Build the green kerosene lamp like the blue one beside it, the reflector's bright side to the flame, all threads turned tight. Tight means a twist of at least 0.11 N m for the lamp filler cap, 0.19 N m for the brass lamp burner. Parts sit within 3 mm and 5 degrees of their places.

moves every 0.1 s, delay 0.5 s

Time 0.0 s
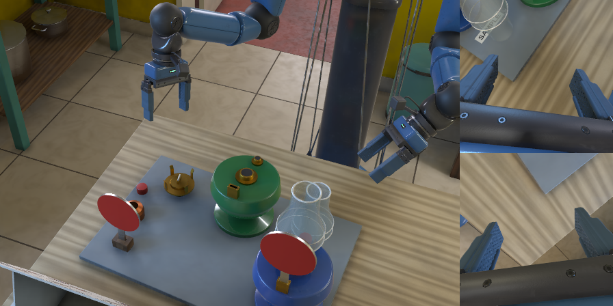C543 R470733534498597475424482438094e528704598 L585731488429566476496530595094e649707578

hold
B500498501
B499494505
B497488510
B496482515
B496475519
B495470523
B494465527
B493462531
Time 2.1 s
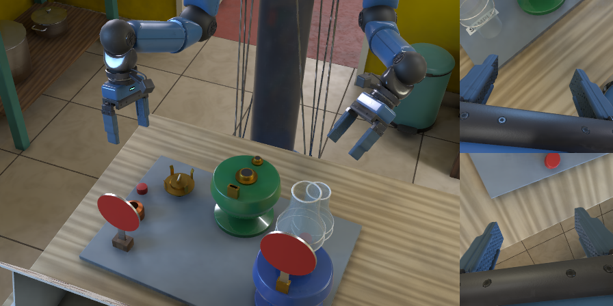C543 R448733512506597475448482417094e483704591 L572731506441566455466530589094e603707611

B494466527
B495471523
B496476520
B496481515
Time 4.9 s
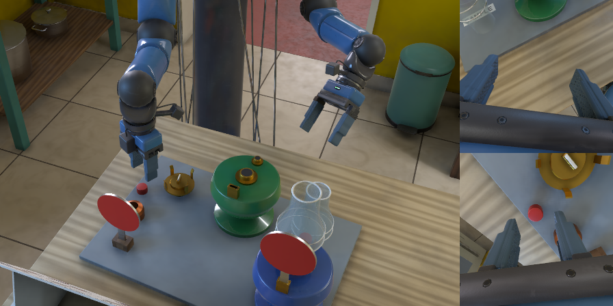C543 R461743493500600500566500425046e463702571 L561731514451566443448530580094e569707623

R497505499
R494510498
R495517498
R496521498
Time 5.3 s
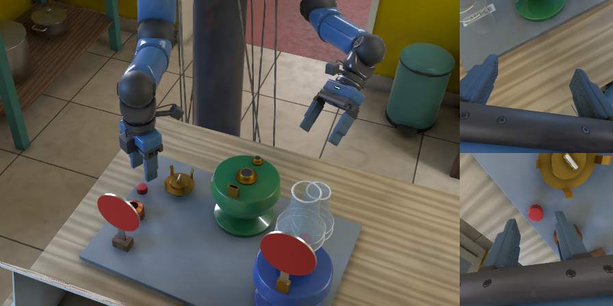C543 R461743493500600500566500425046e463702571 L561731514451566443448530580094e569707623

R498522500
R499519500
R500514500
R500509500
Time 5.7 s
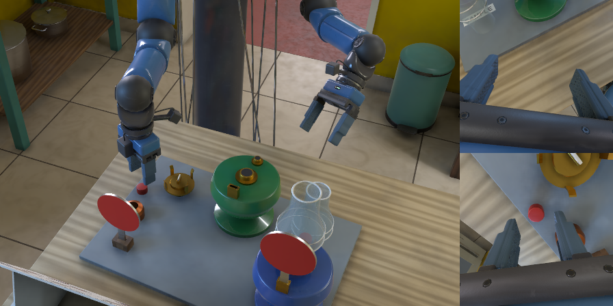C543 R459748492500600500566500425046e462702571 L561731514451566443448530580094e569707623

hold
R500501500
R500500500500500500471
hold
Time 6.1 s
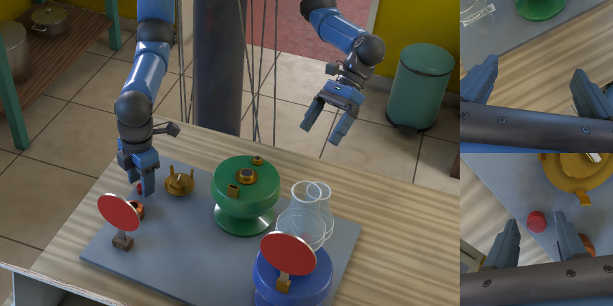C543 R459756492500600500566500425046e462702572 L561731514451566443448530580094e569707623

hold
hold
hold
hold
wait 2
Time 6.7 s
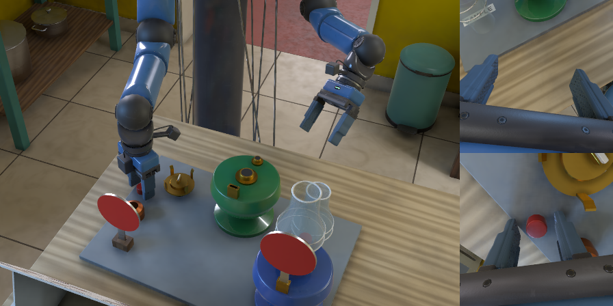C543 R459757492500600500566500425046e462702572 L561731514451566443448530580094e569707623

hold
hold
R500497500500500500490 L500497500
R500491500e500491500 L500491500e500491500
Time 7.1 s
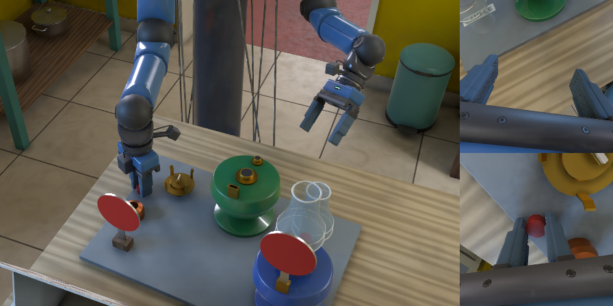C543 R459757492500600500566500425025e462702572 L561731514451566443448530580094e569707623

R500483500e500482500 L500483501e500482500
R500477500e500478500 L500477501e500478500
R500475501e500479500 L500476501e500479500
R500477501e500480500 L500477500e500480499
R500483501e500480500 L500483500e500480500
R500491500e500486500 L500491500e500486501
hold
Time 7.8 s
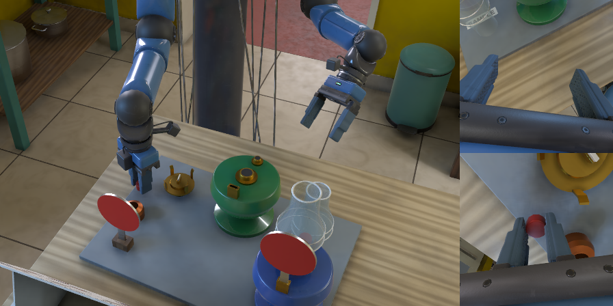C543 R459752492500600500566500425025e462696571 L561726514451566443448530580094e569701623

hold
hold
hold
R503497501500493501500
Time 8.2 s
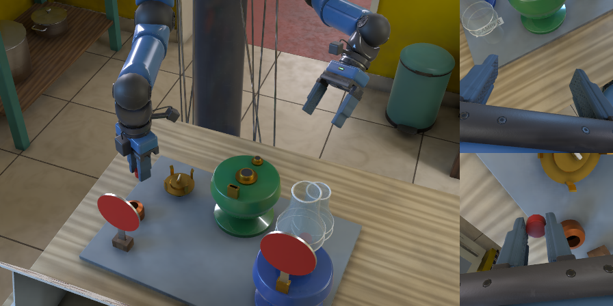C543 R459743492500600500566500425025e462688572 L561717514451566443448530580094e569692623

R507495501499483501500
R513491501498470502500
R518487501497458503500
R522485502496450503500
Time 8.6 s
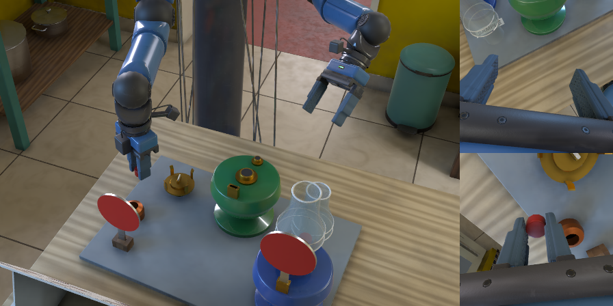C543 R459743492500600500566500425025e462688572 L561717514451566443448530580094e569693623

R524484502496447503500
R525484502496447503500
R525485502497446502500
R526485501498446503500
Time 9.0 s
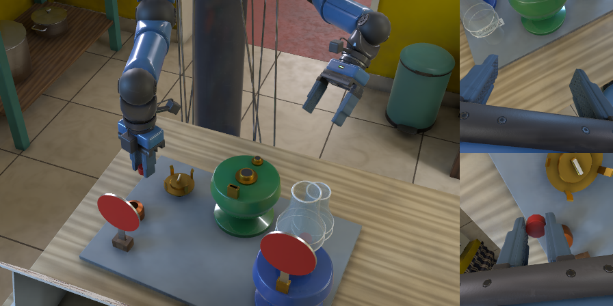C543 R462741492498600498583500444025e463688573 L561717514451566443448530580094e569693623

R526484500498446504500
R526485500498446506500
R527486500498447507500 L500500500
R528487500497447508500
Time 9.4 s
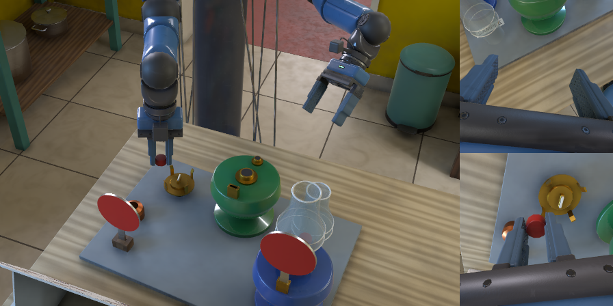C543 R474733493498599489595505530025e466690577 L561717514451566443448530580094e569693623

R528487499496447508500
R530488498496446507500
R531488498496446506500
R531489498497447506500
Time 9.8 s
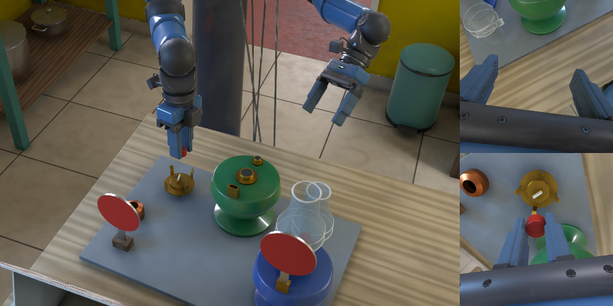C543 R485726493501599486542512590025e469689576 L561717514451566443448530580094e569693623

R531491497498447506500
R532492497498447507500
R532493498497448507500
R528496498497454506500
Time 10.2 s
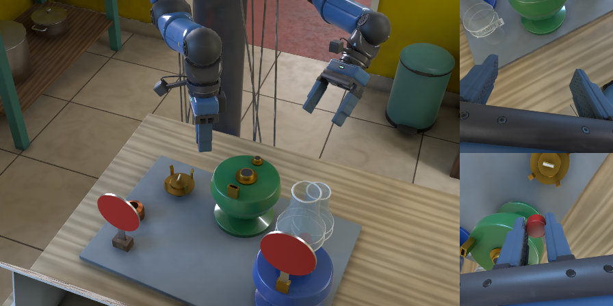C543 R498721492503598482461518590025e473688574 L561717514451566443448530580094e569693623

R522499498497462505500
R514503499498475503500
R508505499499487502500
R503504500499494501500
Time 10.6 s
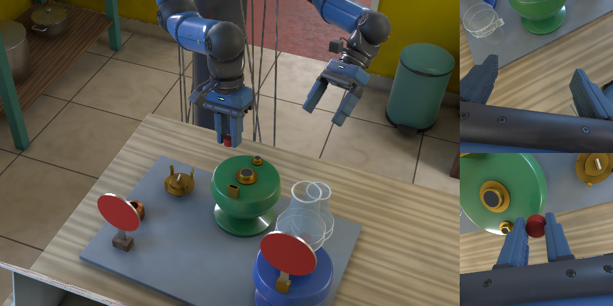C543 R513717491507598482406512532025e478686570 L561717514451566443448530580094e569693623

hold
hold
hold
R502501498504501502500
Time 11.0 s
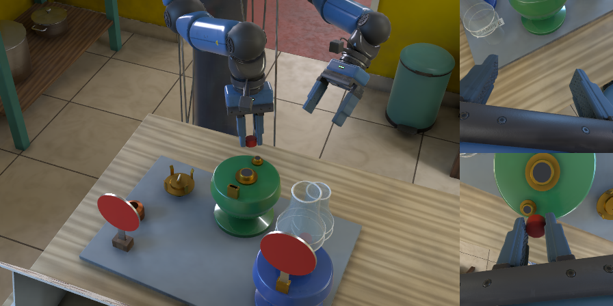C543 R521717490509598483402506484025e481684568 L561717514451566443448530580094e569693623

R504502496507500504500
R506505494510500505500
R506509493512500506500
R504510495508500504500
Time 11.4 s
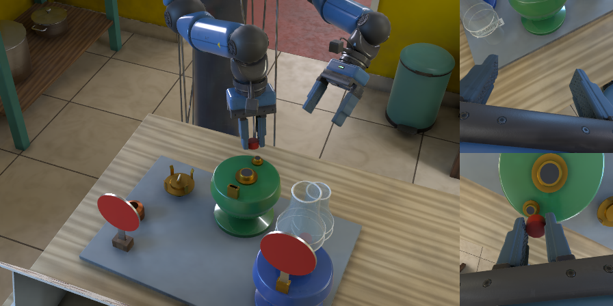C543 R522718490509598483402505480025e481685568 L561717514451566443448530580094e569693623

R502510498
R500508501500500500500
R499506501
hold
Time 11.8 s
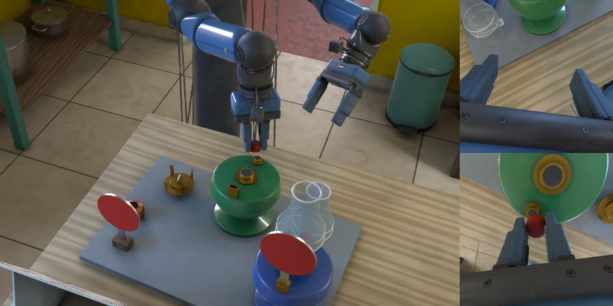C543 R524720488503600495402502481025e486679558 L561717514451566443448530580094e569693623

R499501500
hold
hold
R499502500500508500500
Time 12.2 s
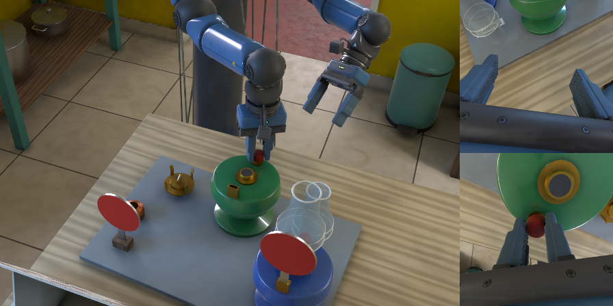C543 R524724487500600500402500481025e487678557 L561717514451566443448530580094e569693623

R499503500500518500500
R499503500500528500500
R499503500500537500500
R499503500501546500500
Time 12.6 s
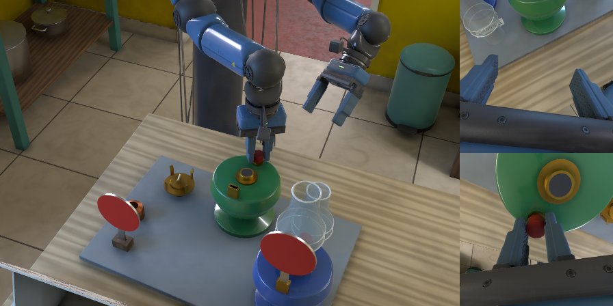C543 R524725487500600500402500481025e487678557 L561717514451566443448530580094e569693623

R499503500501551500500
R499503500500553500500
R499503500500554500500
R499503500500555500500
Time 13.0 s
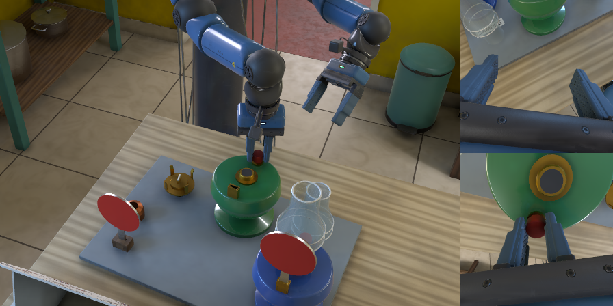C543 R524725487500600500401500513025e487678557 L561717514451566443448530580094e569693623

R499503500500555500500
R499503500500554500500
R499503500500554500500
R499503500500554500500
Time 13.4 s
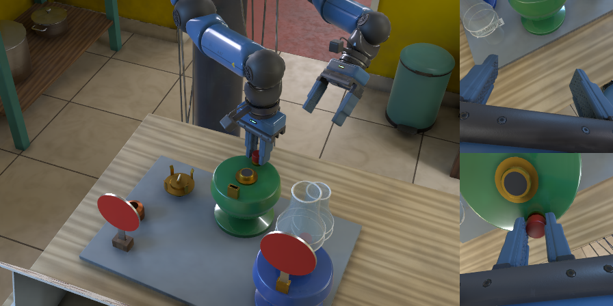C543 R524725487500600500438500578025e487678557 L561717514451566443448530580094e569693623

R499503500500554500500
R499503500500554500500
R499503500501554500500
R499503500501554500500
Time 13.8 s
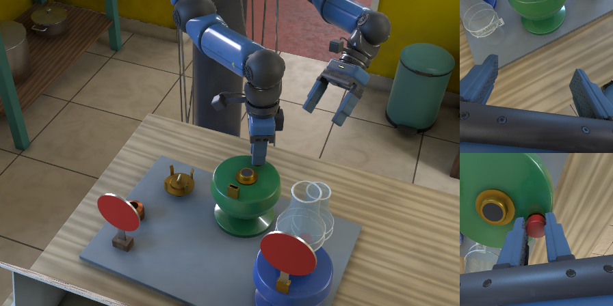C543 R524725487500600500515500599025e487678557 L561717514451566443448530580094e569693623

R499503500500554500500
R499503500500554500500
R499503500500554500500
R499503500500554500500
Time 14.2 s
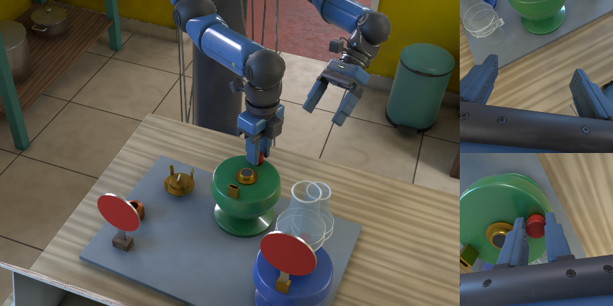C543 R524725487500600499576500565025e487678557 L561717514451566443448530580094e569693623

R499503500500554500500
R499503500500554500500
R499503500500554500500
R499502500500555500500
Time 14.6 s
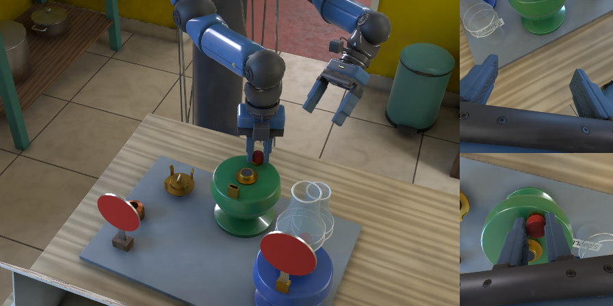C543 R524725487500600500598500478025e487678557 L561717514451566443448530580094e569693623

R499502500500555500500
R499502500500554500500
R499501500500553500500
R499501500500548500500
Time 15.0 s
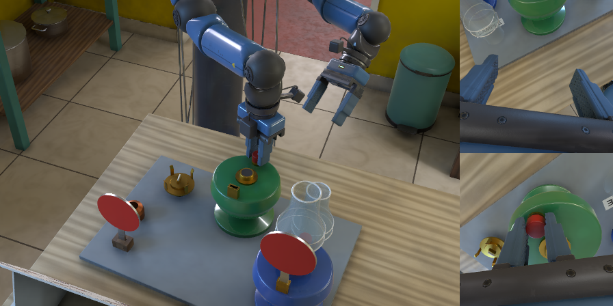C543 R524725487500600500551500414025e487678557 L561717514451566443448530580094e569693623

R499501500500540500500
R499500500500529500500
R499500500500519500510
R499500500500509500508
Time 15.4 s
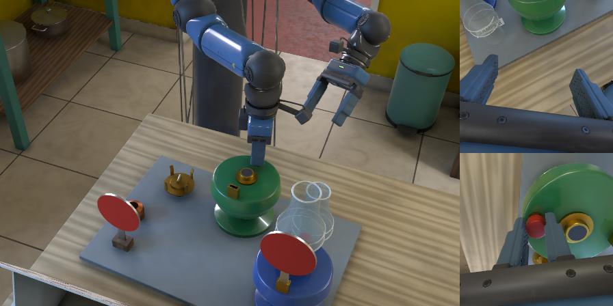C543 R524725487500600500472500404025e487678557 L561717514451566443448530580094e569693623

R499499500500503500512
hold
hold
hold
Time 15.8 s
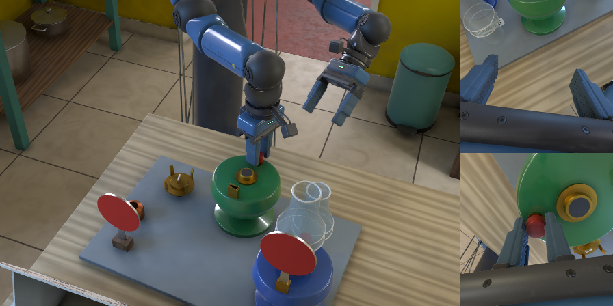C543 R524725487500600500426500432025e487678557 L561717514451566443448530580094e569693623

hold
hold
hold
hold
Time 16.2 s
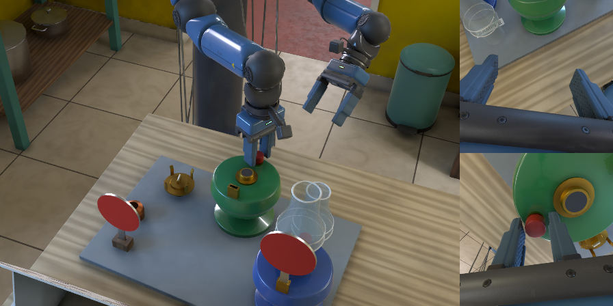C543 R524725487500600500423500436033e487678557 L561717514451566443448530580094e569693623

R500498500500492500500
R500496500500482500500
R500496500500473500500
R500498501500464500500
R500500501500456500500
R500500501500450500500
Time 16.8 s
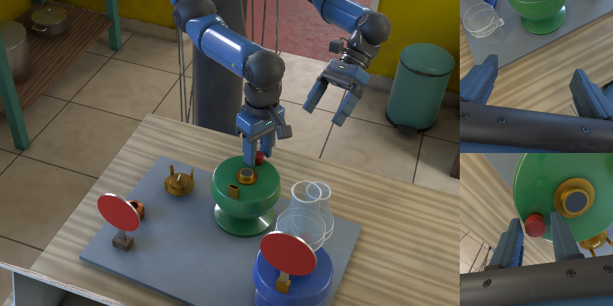C543 R524725487500600500424500435037e487678557 L561717514451566443448530580094e569693623

R500500500500448500500
R500500500500448500500
R500500500500448500500
R500499500500448500500
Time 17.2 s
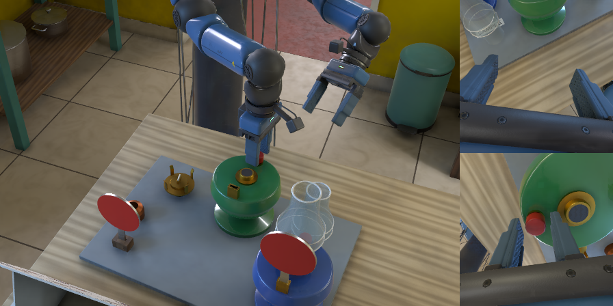C543 R524724487500600500462500407037e487678557 L561717514451566443448530580094e569693623

R500500500500447500500
R500500500500448500500
R500500500500448500500
R500499500500447500500
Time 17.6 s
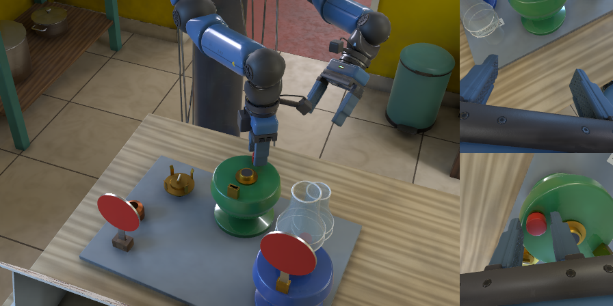C543 R524724487500600500539500408037e487678557 L561717514451566443448530580094e569693623

R500499500500447500500
R499500500500448500500
R499500501500448500500
R500500501500449500500
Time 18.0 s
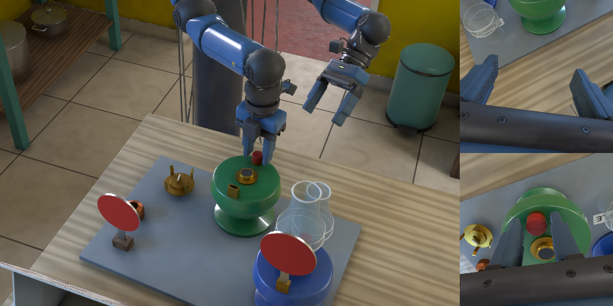C543 R524724487500600500593500464037e487678557 L561717514451566443448530580094e569693623

R500499500500454500500
R500500500500461500500
R500502500500471500500
R500503500500482500481
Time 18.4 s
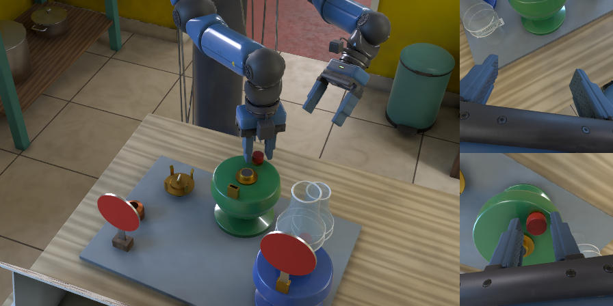C543 R524724487500600500590500543037e487678557 L561717514451566443448530580094e569693623

R500502500500491500500
hold
hold
R500499500
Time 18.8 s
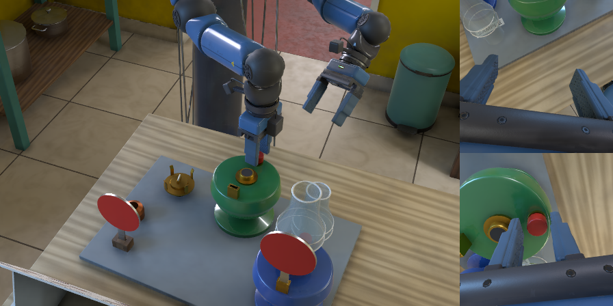C543 R524724487500600500550500587037e487678557 L561717514451566443448530580094e569693623

hold
hold
R500499500499500500490
hold
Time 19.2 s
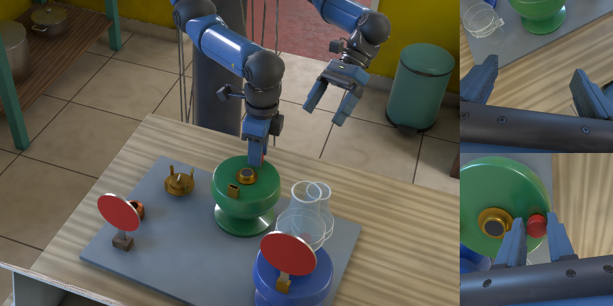C543 R524725487500600500534499594025e487678557 L561717514451566443448530580094e569693623

hold
hold
hold
hold
hold
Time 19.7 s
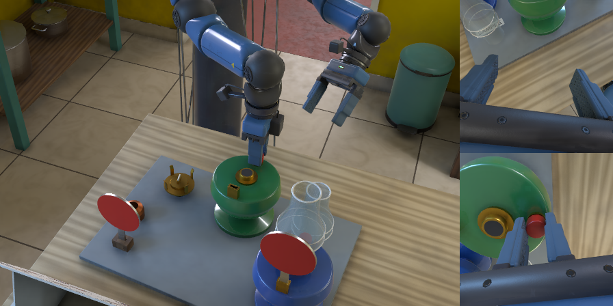C543 R524725487500600500534500594025e487678557 L561717514451566443448530580094e569693623

hold
R500498500
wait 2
R501499500500508500500
R501499500500517500500
R500500500500527500500
R500500500500536500500
R500500500500544501500
R500500500500550501500
R500500500500552500500
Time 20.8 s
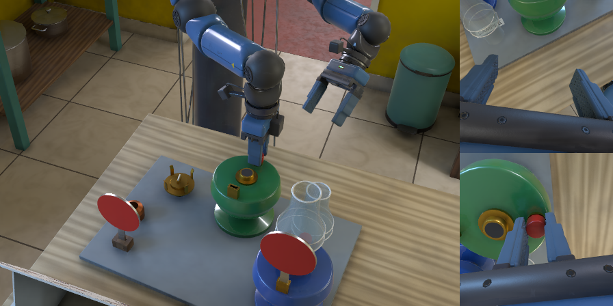C543 R524725487500600500546500589025e487678557 L561717514451566443448530580094e569693623

R500500500499552500500
R500500500499553500500
R500500500500553500500
R500500500500552500500
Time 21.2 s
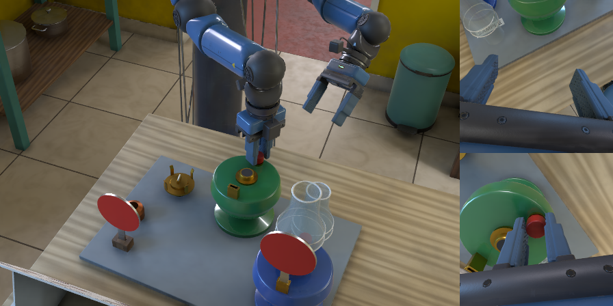C543 R524725487500600500590500543025e487677557 L561717514451566443448530580094e569693623

R499500500500553500500
R499500500500553500500
R499500500500552500500
R499500500500552500500
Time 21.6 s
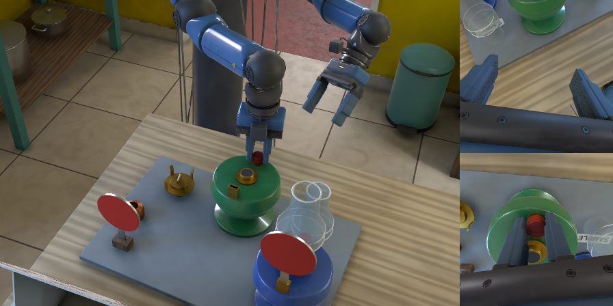C543 R525725487500600500593500464025e487678557 L561717514451566443448530580094e569693623

R499499500500553500500
R499499500500553500500
R499499500500551500500
R499499500500546500500
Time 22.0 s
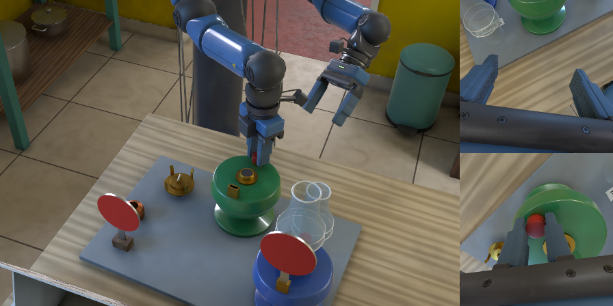C543 R525725487500600500548500412025e487678557 L561717514451566443448530580094e569693623

R499499501500539500500
R499498501500528500500
R500498500500518500510
R500498500500509500508
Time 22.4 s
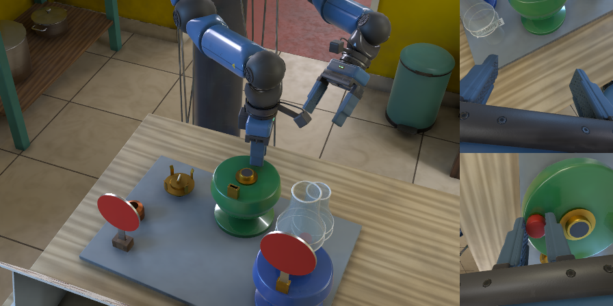C543 R525725487500600500461500408025e487678557 L561717514451566443448530580094e569693623

R500497500500503500512
hold
hold
hold
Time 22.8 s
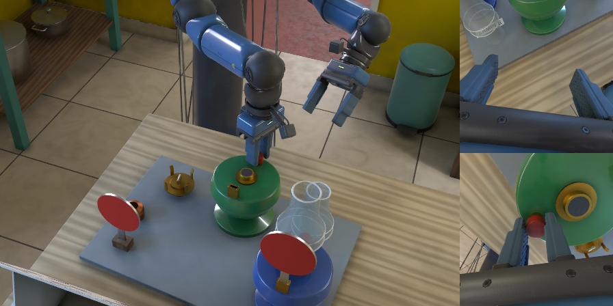C543 R524726487500600500425500434025e487678557 L561717514451566443448530580094e569693623

hold
hold
hold
hold
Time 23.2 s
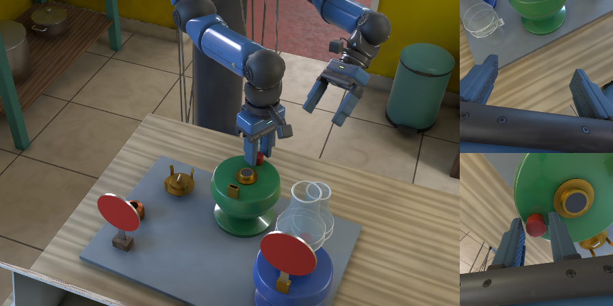C543 R524725487500600500423500436033e487678557 L561717514451566443448530580094e569693623

hold
R500499501500492500500
R500498500500483500500
R500498500500473500500
R500499500500464500500
R500500500500456500500
R500500500500450500500
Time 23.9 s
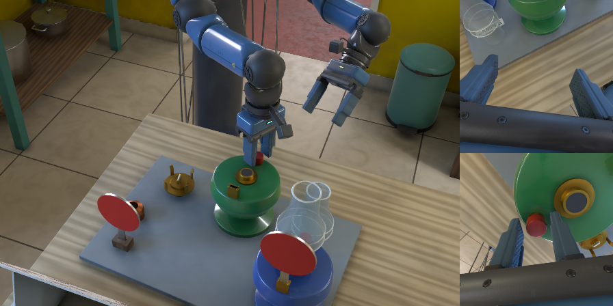C543 R524725487500600500424500435037e487678557 L561717514451566443448530580094e569693623

R500499501500448500500
R500499501500448500500
R500500500500448500500
R500500500500447500500
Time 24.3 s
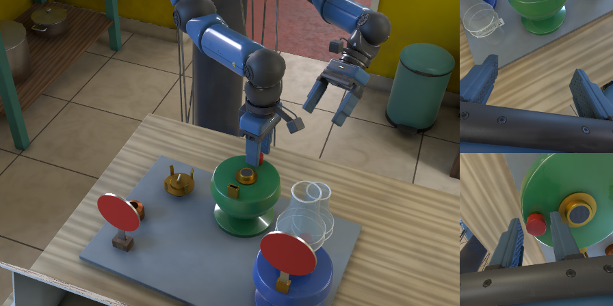C543 R525724487500600500462500408037e487677557 L561717514451566443448530580094e569693623

R500499500500447500500
R499499500500448500500
R499500500500448500500
R500500500500448500500
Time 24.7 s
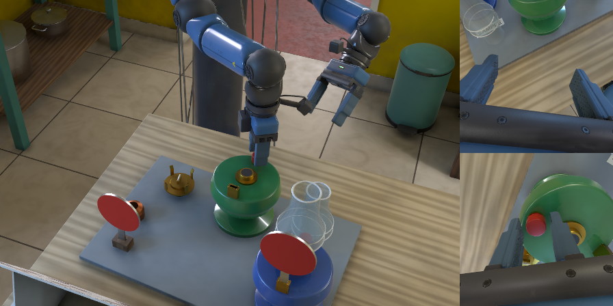C543 R525724487500600500530500405037e487678557 L561717514451566443448530580094e569693623

R500500500500448500500
R500500500500448500500
R500500501500447500500
R500499501500448500500
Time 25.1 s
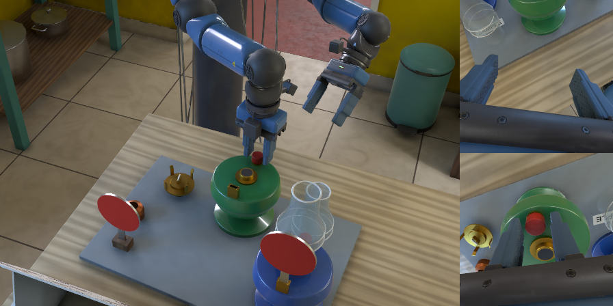C543 R524724487500600500594500465037e487678557 L561717514451566443448530580094e569693623

R500499500500454500500
R500500500500461500500
R500502500500472500500
R500503500500482500463
